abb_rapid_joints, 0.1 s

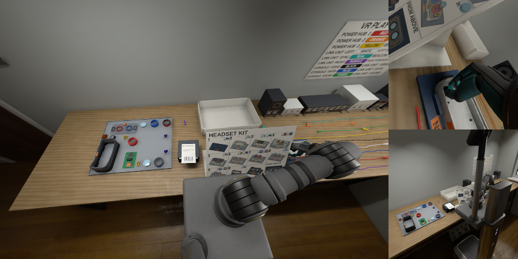R joints 76 65 5 63 34 68 -124, 289 -425 828, 0 0 -100, 83 55 0, 4, tips 13 28 104, 13 51 105, 6 38 54. Torso joints 576. Base. Head -5 55. Camera 11 151 1538, 57 -5 -82, -9 -100 0
MoveAbsJ [76.0,64.6,4.6,63.4,33.7,68.1,-124.5], vmax, fine, tool0;
g_MoveTo 4.0;
Set_thumb [13.0,27.8,103.9];
Set_index [13.3,51.1,105.1];
Set_middle [5.5,37.6,53.8];
Set_torso [576.1];
Set_base [0.0,0.0,0.0];
Set_head [-5.1,55.0];

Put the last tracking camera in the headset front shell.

MoveAbsJ [75.9,65.1,4.7,63.3,33.7,67.8,-124.7], vmax, fine, tool0;
g_MoveTo 0.0;
Set_thumb [13.2,33.4,102.3];
Set_index [14.0,45.5,103.4];
Set_middle [5.5,37.7,53.9];
Set_base [0.0,-0.1,0.0];
